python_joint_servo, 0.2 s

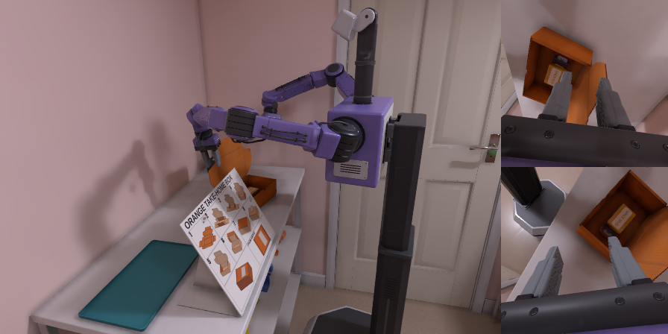R joints 134 42 31 89 8 -90 76, 493 -220 261, -28 52 -81, 66 71 23, 60. L joints 108 33 68 74 -31 -94 -15, 589 156 242, -6 -24 -97, 97 20 -11, 34. Torso joints 836. Base. Camera -133 1180 671, 45 -83 -34, -89 -46 -4
right.servo_j([2.335, 0.739, 0.537, 1.549, 0.137, -1.569, 1.331])
right.gripper.move(0.060)
left.servo_j([1.891, 0.581, 1.194, 1.293, -0.539, -1.636, -0.258])
left.gripper.move(0.034)
torso.move(0.836)
base.move(0.000, 0.000, 0.000)

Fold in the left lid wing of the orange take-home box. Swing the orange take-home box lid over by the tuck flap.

right.servo_j([2.268, 0.724, 0.556, 1.440, 0.289, -1.616, 1.414])
right.gripper.move(0.034)
left.servo_j([1.808, 0.479, 1.250, 1.080, -0.486, -1.704, -0.489])
